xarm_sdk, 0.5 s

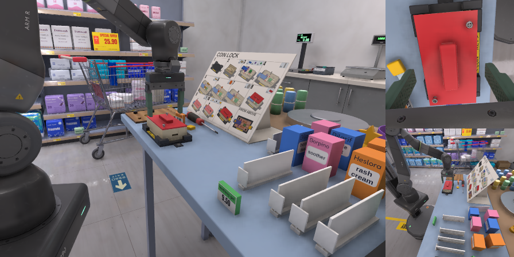R 388 251 81, 0 0 -100, -93 -36 0, 92. Base. Camera 370 -440 266, 14 93 -33, 99 -14 3
arm.set_servo_cartesian([387.9, 251.0, 81.5, 179.8, -0.1, -68.8])
arm.set_gripper_position(708)
base.move(0.0, 0.0, 0.0)

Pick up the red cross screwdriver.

arm.set_servo_cartesian([396.4, 262.2, 87.8, 180.3, 0.2, -68.8])
arm.set_gripper_position(399)
base.move(-0.3, 0.2, 0.0)
